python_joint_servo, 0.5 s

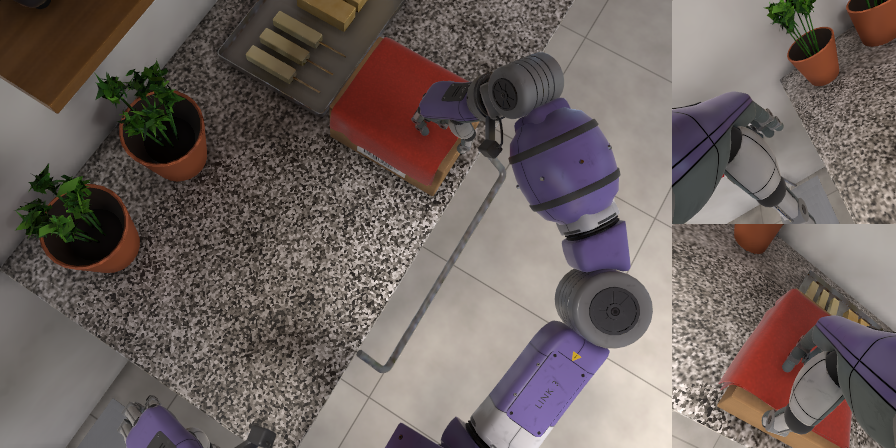R joints 70 111 -28 68 116 -82 -30, 340 -642 141, -17 0 -99, 99 0 -17, 33, tips 15 14 124, 15 80 125, 6 44 74, -10 40 66. L joints 157 11 -79 108 90 -101 97, 413 -74 195, 0 0 -100, -100 0 0, 96, tips 15 12 123, 21 -106 124, 4 -106 125, -13 -107 122. Torso joints 309. Camera 264 -212 1023, 15 -24 -96, -84 -54 0
right.servo_j([1.217, 1.935, -0.482, 1.188, 2.026, -1.428, -0.530])
right.gripper.move(0.033)
right.move_thumb(0.015, 0.014, 0.124)
right.move_index(0.015, 0.080, 0.125)
right.move_middle(0.006, 0.044, 0.074)
right.move_ring(-0.010, 0.040, 0.066)
left.servo_j([2.743, 0.195, -1.381, 1.887, 1.562, -1.759, 1.686])
left.gripper.move(0.096)
left.move_thumb(0.015, 0.012, 0.123)
left.move_index(0.021, -0.106, 0.124)
left.move_middle(0.004, -0.106, 0.125)
left.move_ring(-0.013, -0.107, 0.122)
torso.move(0.309)

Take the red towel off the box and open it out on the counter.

right.servo_j([1.285, 1.962, -0.557, 1.217, 2.042, -1.425, -0.540])
right.move_index(0.015, 0.081, 0.125)
right.move_middle(0.006, 0.043, 0.074)
right.move_ring(-0.010, 0.040, 0.067)
